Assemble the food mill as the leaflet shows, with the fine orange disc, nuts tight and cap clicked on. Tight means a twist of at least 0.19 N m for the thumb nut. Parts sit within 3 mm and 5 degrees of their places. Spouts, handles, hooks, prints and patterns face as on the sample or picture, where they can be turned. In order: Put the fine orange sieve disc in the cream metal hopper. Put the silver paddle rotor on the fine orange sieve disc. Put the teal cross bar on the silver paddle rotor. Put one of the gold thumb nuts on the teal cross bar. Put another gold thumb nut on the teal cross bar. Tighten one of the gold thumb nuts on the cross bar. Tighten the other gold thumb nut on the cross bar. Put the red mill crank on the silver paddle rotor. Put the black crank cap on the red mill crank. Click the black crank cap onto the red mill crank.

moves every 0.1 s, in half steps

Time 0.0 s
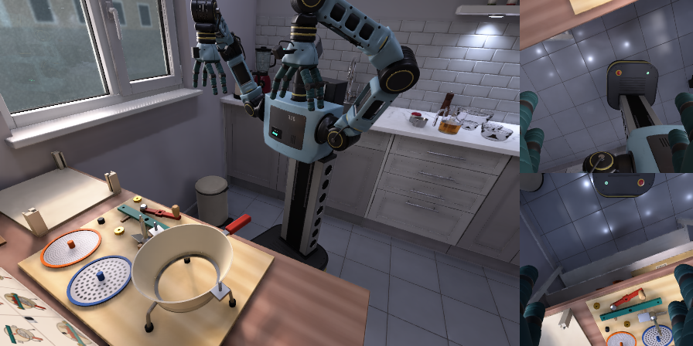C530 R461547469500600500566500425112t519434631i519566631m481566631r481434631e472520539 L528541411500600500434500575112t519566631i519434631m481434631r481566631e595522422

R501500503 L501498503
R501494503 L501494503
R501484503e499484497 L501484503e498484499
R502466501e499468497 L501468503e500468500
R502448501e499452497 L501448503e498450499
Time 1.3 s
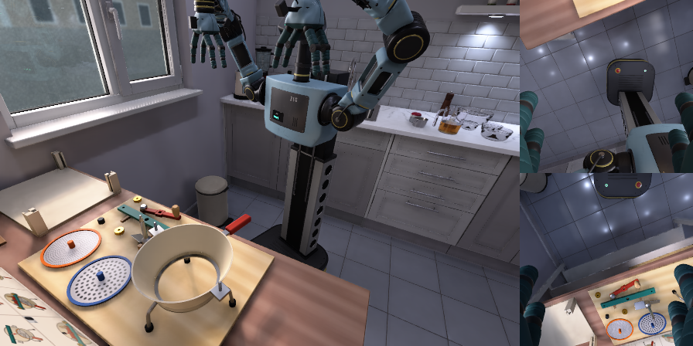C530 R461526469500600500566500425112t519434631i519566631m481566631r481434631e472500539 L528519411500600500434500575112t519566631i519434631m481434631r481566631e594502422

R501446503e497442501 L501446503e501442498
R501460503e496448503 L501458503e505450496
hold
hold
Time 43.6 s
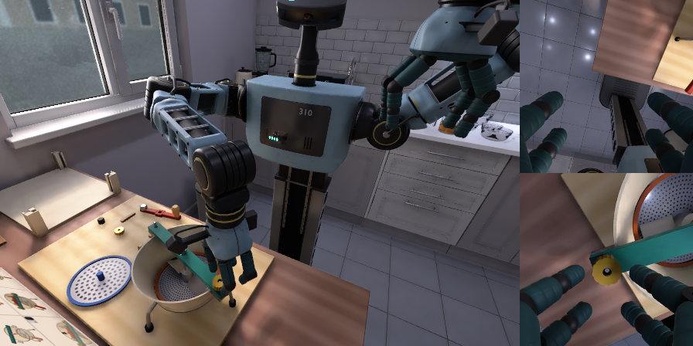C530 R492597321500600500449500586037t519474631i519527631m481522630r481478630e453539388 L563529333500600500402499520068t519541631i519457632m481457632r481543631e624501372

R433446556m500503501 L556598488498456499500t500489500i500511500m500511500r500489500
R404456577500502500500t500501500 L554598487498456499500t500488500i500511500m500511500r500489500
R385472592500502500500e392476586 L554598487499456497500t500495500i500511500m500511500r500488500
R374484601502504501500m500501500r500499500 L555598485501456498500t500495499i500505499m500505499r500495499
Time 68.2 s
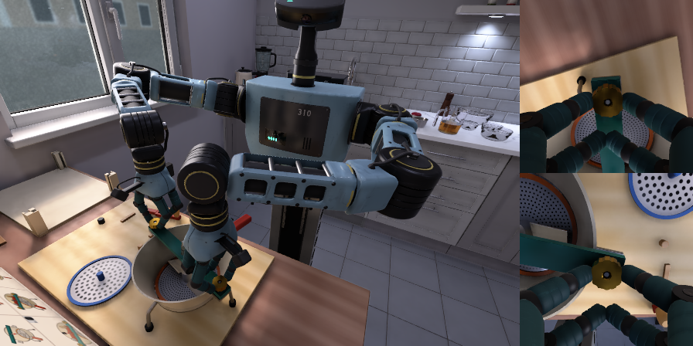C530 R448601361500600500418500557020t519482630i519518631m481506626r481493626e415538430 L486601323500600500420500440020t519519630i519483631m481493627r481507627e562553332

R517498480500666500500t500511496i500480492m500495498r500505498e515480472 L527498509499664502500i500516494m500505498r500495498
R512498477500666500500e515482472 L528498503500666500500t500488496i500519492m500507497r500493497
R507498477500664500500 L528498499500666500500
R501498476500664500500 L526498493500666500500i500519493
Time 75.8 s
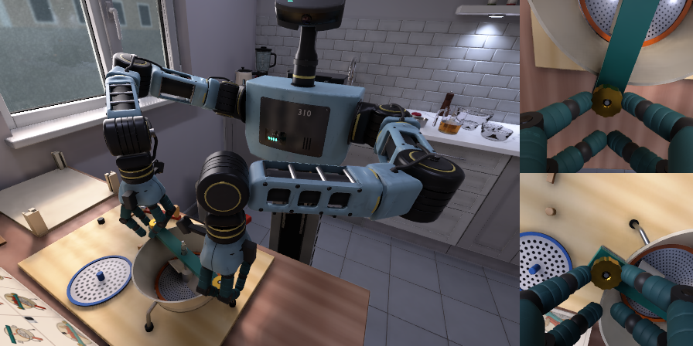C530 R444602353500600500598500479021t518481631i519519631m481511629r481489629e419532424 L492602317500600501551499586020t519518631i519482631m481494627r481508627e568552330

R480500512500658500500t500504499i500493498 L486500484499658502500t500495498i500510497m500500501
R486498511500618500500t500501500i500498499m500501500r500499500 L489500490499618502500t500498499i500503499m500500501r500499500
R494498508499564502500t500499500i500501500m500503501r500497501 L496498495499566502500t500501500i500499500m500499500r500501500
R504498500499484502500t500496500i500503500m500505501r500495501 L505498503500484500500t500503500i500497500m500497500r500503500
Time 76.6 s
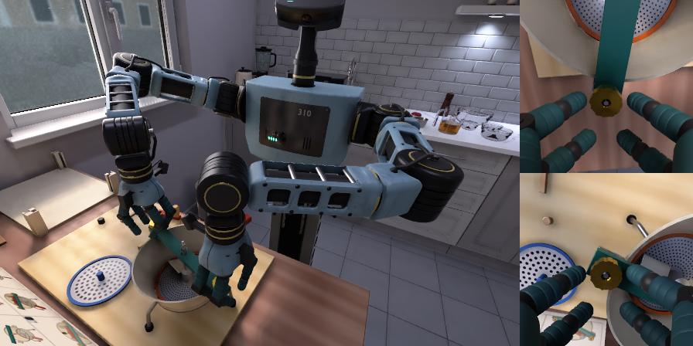C530 R445602353500600500599500485033t518475631i519525631m481521630r481479630e419532424 L492602317500600500546500589034t519525631i519475631m481481630r481519630e568553330

R528498503500336500500m500504501r500496501e501510489 L509498527501336498500
R527500509500334500500m500503501e498512495 L501498528501334498500m500496501r500504501
R524500515499334502500e496514500 L497498528501334498500
R519498519499334502500m500501500r500499500e495510506 L492498525500334500500
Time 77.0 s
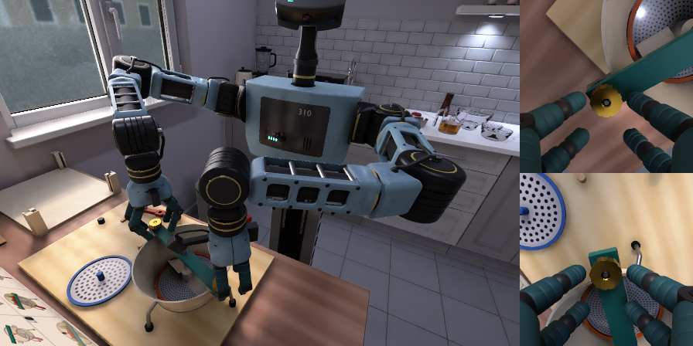C530 R449602354500600500575500567033t519475631i519525631m481524631r481476631e419534424 L492602321500600500461500592034t519525632i519475631m481477631r481524631e569553330

R517498524500334500500 L488498523500334500500m500499500
R511498526500334500500 L484498519500334500500
R506498528500334500500 L479498514500334500500
R500500527500336500500 L478500509500334500500
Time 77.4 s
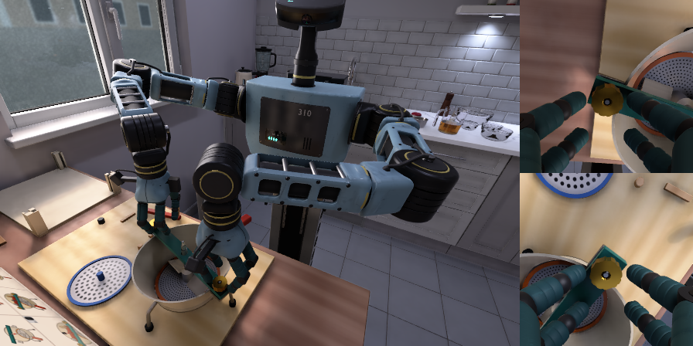C530 R450601358500600500495500600033t519475631i519525631m481524631r481476631e417536426 L490602323500600500404500528034t519525632i519475631m481476631r481524631e566553330

R495500527500334500500e490512520 L476500503500334500500
R490500524500334500500e490512520 L477500497500334500500
R485498519500334500500e492506520 L478498491500334500500
R483498516500334500500 L482498486500334500500
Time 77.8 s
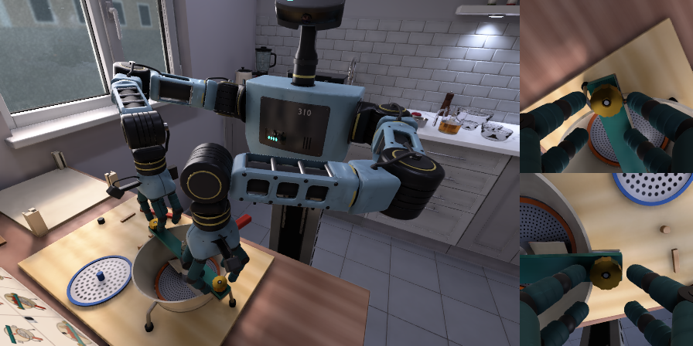C530 R448602361500600500420500560033t519475631i519525631m481524631r481476631e416538430 L486602323500600500418500443034t519525632i519475631m481476631r481524631e562553332

R478498511499334502500 L486498484500334500500
R477498506499334502500 L490498479500334500500
R477498502499334502500 L496500478500334500500
R478498495500336500500e498510499 L501500476500334500500
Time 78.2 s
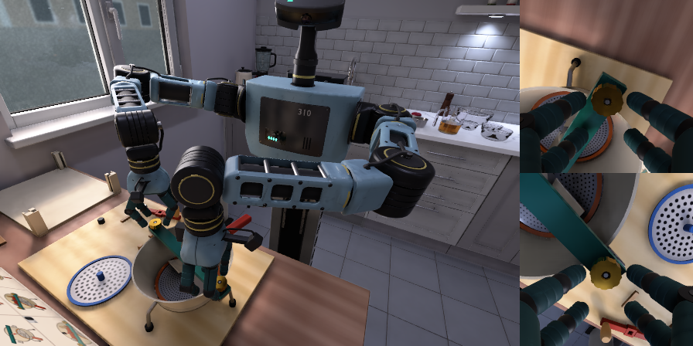C530 R444601362500600499403500475033t519475631i519525631m481524631r481476631e414540432 L484602320500600500493500400034t519525632i519475631m481476631r481524631e559553333

R480500490500336500500e501504494 L508500475500336500500
R483498485500334500500 L515498476500336500500
R488498480499334502500 L518498478500334500500
R491498478499334502500 L523498482500334500500
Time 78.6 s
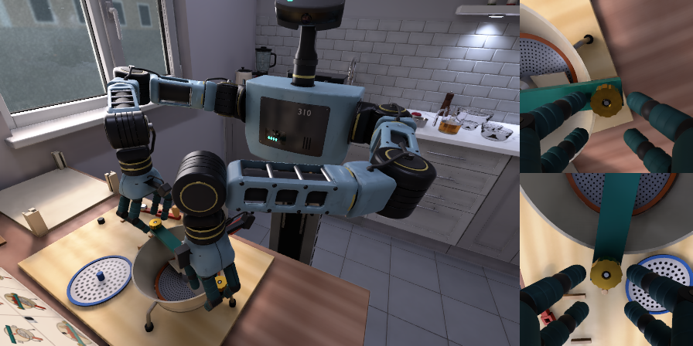C530 R441601359500600500457500410033t519475631i519525631m481524631r481476631e414541432 L485602316500600500572500431034t519525632i519475631m481476631r481524631e560553333

R497498476499342502500 L524500488500342500500
R499500484500384500500e506502480 L519500494500384500500
R503498490500430500500 L513498497500432500500
hold
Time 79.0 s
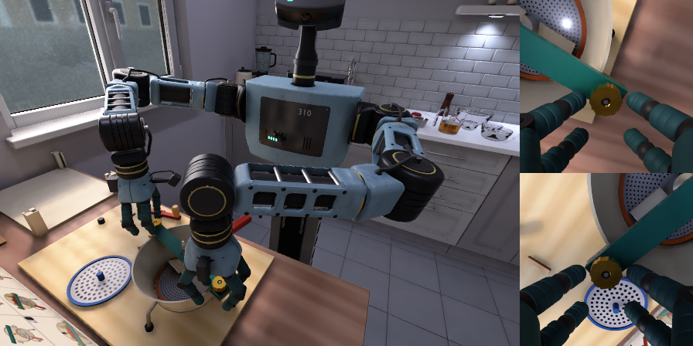C530 R441602357500600500516500401033t519475631i519525631m481524631r481476631e415542429 L488602314500600500599500484034t519525632i519475631m481476631r481524631e562554332

hold
hold
hold
R502500501499496502500t500506500i500493499m500494500r500505500 L495500504500540500500t500493500i500506500m500507500r500494500
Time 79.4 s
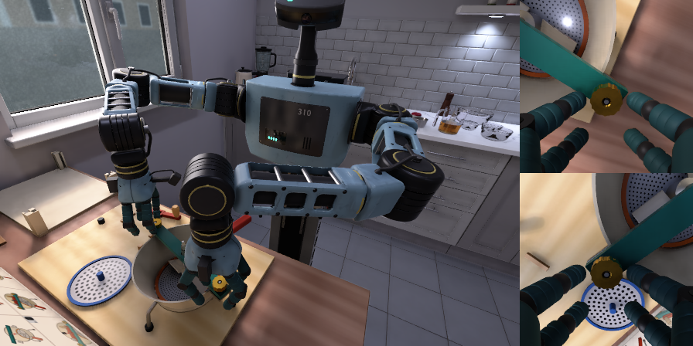C530 R441601356500600500519500402033t519476631i519525631m481524631r481476631e415541429 L488602314500600500599500486033t519524632i519475631m481476631r481524631e562554332

R503500499501490503500t500504499i500494498m500495499r500504499 L490500506500576500500t500495499i500506499m500506499r500495499
Rt500514496i500477492m500479493r500521493 L490500506500576500500t500484495i500523492m500523492r500478492
Rt500504500i500499500m500496500r500504500 L495498504500550500500t500494500i500505500m500505500r500495500
Rt500498501i500502501m500498502r500501502 L499498502500522500500t500501501i500498501m500502502r500499502
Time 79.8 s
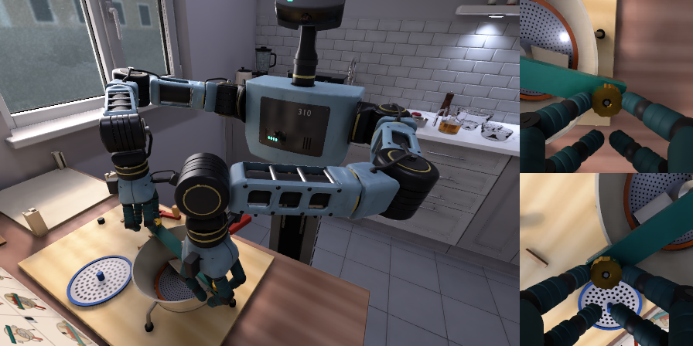C530 R441602356499600500523500403024t519480631i519520631m481512629r481487629e415541428 L486602315500600500588500453022t519519631i519481631m481489629r481511629e561554332

R503498504500506500500t500501500i500498500m500503502r500497502 L501498503500516500500t500494498i500509497m500503500r500498500
R503500508500546500500t500515494i500476490m500481491r500519491 L496500507500550500500t500481491i500529485m500523487r500477488
R502500517500594500500t500527486i500459476m500464476r500536476 L492500512500592500500t500471484i500542472m500536473r500463474
R504498522500632500500t500532481i500454466m500461468r500539468 L488498519500630500500t500473485i500540474m500528478r500471479
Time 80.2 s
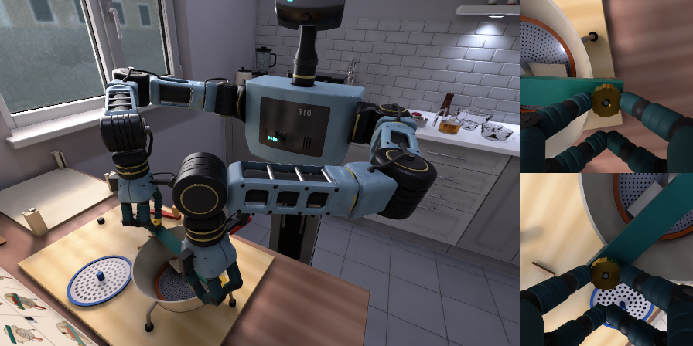C530 R441602357500600500496500400019t519482630i519517630m481505626r481495626e415541429 L485602316500600500571500430018t519517630i519482630m481496627r481506627e560553333

R510498525497650501500i500456467m500468473r500532474e497494514 L488498523500648500500m500527480
R515498523499656502500i500455467m500468473r500533474e498490512 L493496526502654501500t499474487i500540475m500527481r500473481
R519498521500658500500t500531483e500486509 L499496529502656501500
R522498518500660500500 L503498529502658501500
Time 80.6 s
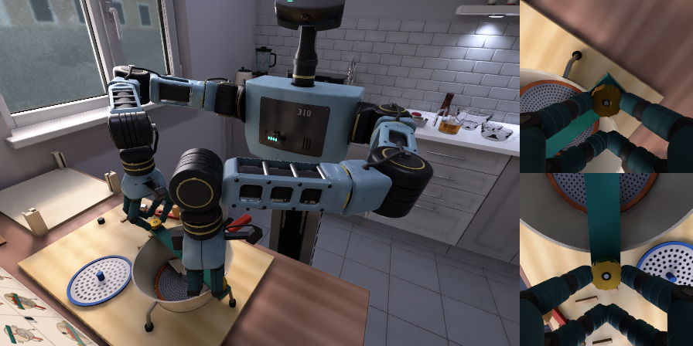C530 R442602361499600500424500435018t519483629i519517630m481505626r481495626e414540432 L484602319500600501497501400018t518517630i519483630m481496627r481506627e559553333

R525498513498660499500 L509498527499658502500i500539475m500526481
R528498507498660499500 L514498525499658502500i500538476r500474482
R528498503498660499500 L518496523500658500500m500526482
R526498498500660500500e507488481 L521498520500658500500t500475487i500538477m500525482
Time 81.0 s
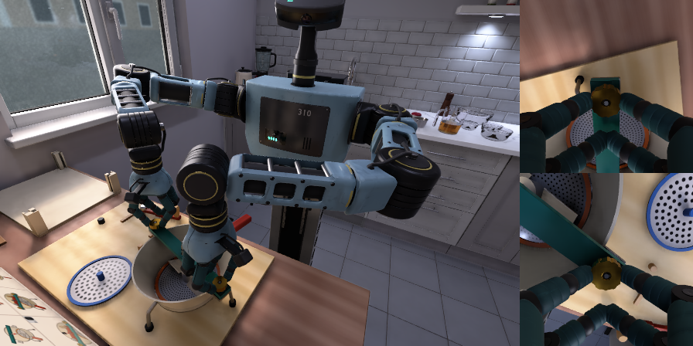C530 R446602362499600500401499515018t519483629i519517630m481505626r481495626e415539432 L485602323500600500423500436018t518517630i519483630m481496627r481506627e561553332

R526498493500660500500e509486478 L524498515500658500500
R523498487500660500500e511484474 L527498509502656501500
R520498483498660499500e511488474 L527496505500656500500
R515498481498660499500e511490474 L528496499500658500500
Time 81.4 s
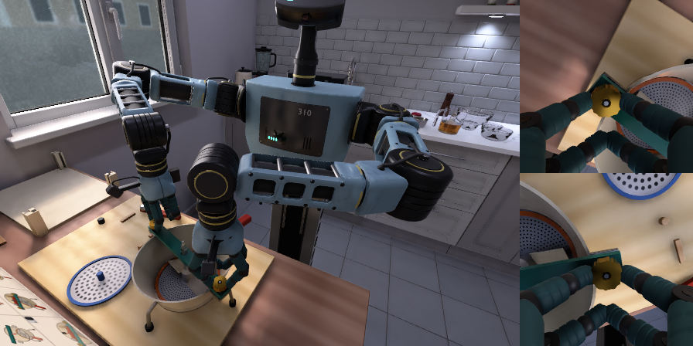C530 R449602360500600500446500584018t519483629i519518630m481505626r481495626e416537429 L489602324500600500401500514018t518517630i519482630m481496627r481506627e565553331

R511498479497660501500e513486475 L526498493500658500500
R505498478499660502500 L523498490500658500500
R500496478499660502500 L521498486500658500500
R495496479500660500500 L516498481502658501500
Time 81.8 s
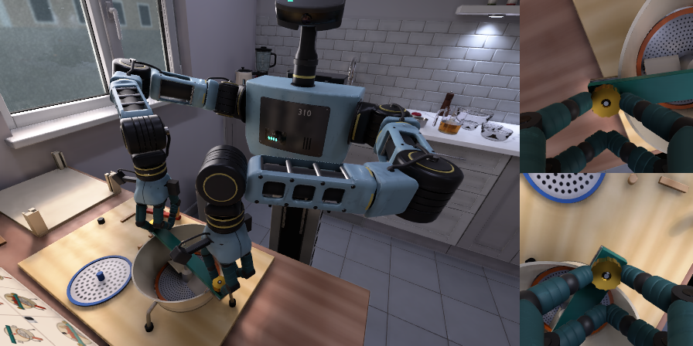C530 R450602356500600500528500596018t519483629i519517630m481505626r481495626e418535425 L492602322500600500445500583018t518517630i519482630m481496627r481506627e568553330

R490498479497660501500i500455466r500532473 L513498480502650501500
R486498484497660501500e508488488 L508498484500612500500
R484496487499652502500e507488490
R488496492499612502500e505490494
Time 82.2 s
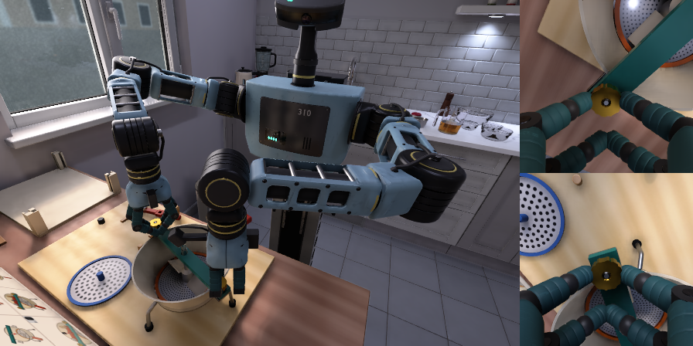C530 R448602353500600500590500544018t519483629i519517630m481505626r481495626e419534423 L493602319501600500498500600019t519517630i519482631m481496627r481506627e569553330

R493496496e505492496
R498496499499528502500
hold
hold
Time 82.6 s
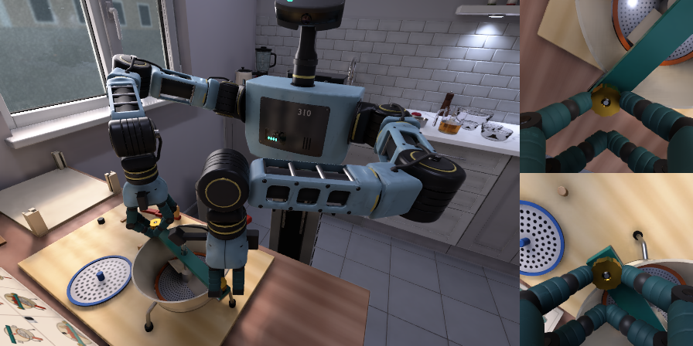C530 R447602353500600500597500526018t519483629i519517630m481505626r481495626e419533423 L493602319501600500500500600019t520517630i519482631m481496627r481506627e568552330

hold
R495496502500548500500
R488496501500590500500 L505498503502504501500
R488496501500590500500
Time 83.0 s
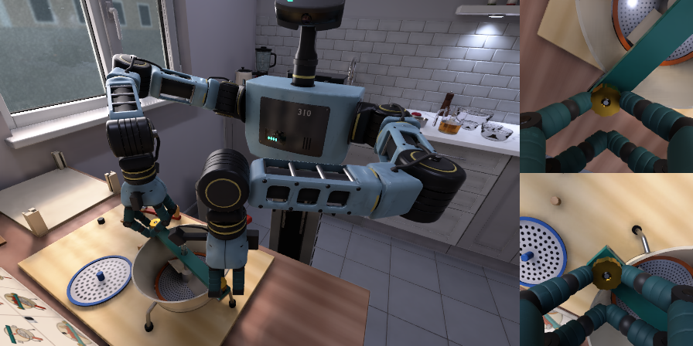C530 R446602353500600500600500500018t518483629i519518630m481505626r481495626e419533423 L493602319501600500500500600019t520517630i519482631m481496627r481506627e569552330

R493496501499560502500
hold
Rt500529484i500455465
Lt499476488r500475483
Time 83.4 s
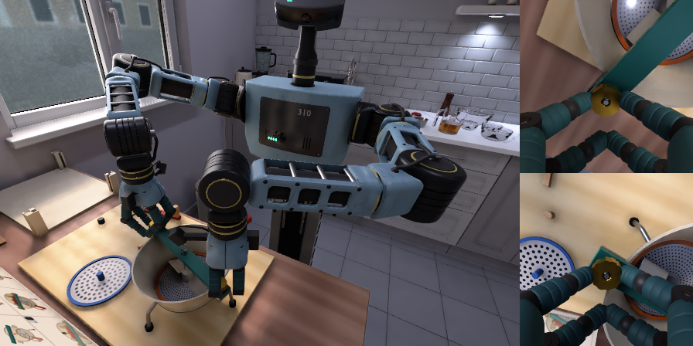C530 R445602353500600500598500483018t518483629i519517630m481505626r481495626e419533424 L493602319500600501500499600019t520517630i519482631m481496627r481506627e569553330

hold
R502498501500508500500
R495498504500544500500
R490496506500578500500 L503498504
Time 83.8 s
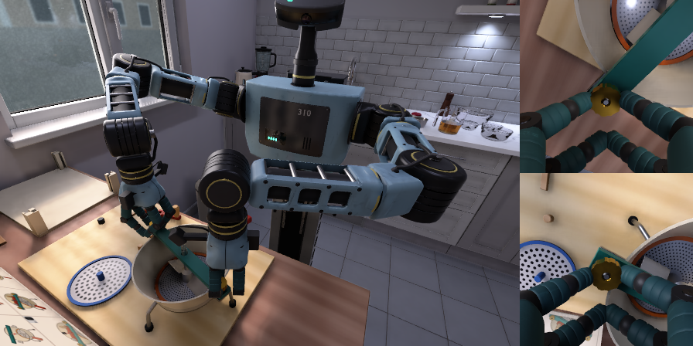C530 R444602353500600500596500473018t517483629i519517630m481505626r481495626e419533424 L493602319500600501500499600019t520517630i519482631m481496627r481506627e569553330

R490496506500578500500
hold
hold
hold
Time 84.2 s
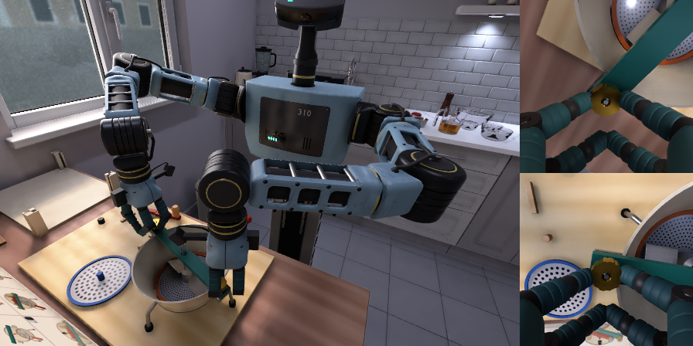C530 R443602353500600500585500447018t516483629i519517630m481505626r481495626e419532425 L493602319500600501500499600019t520517630i519482631m481496627r481506627e569553330

Li501538476m500525483
Rt503529484i499455465 Li501538476
Rt502523489i499463476m500474481r500526481 L504498502500502500500t499481492i501531484m500519488r500480488
R503496499500496500500t501508497i499486494m500490495r500510495 L504498505500496500500t499494498i500511496m500507497r500493497
